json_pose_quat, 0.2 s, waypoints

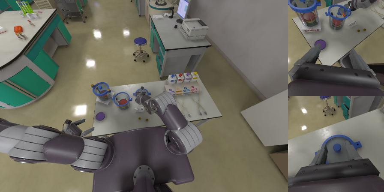R 617 -82 74, 78 -19 -59, -22 -97 2, 58. L 281 363 235, 53 -53 -67, -71 -70 -1, 94. Base. Camera 11 -8 966, 52 -9 -85, -16 -99 0
{"right": {"position": [0.617, -0.082, 0.074], "rotation": [0.059, 0.887, -0.095, 0.449], "gripper": 0.058}, "left": {"position": [0.281, 0.363, 0.235], "rotation": [0.154, 0.841, -0.354, 0.378], "gripper": 0.094}, "base": [0.000, 0.000, 0.000]}

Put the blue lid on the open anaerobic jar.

{"right": {"position": [0.616, -0.081, 0.065], "rotation": [0.056, 0.883, -0.096, 0.456]}}
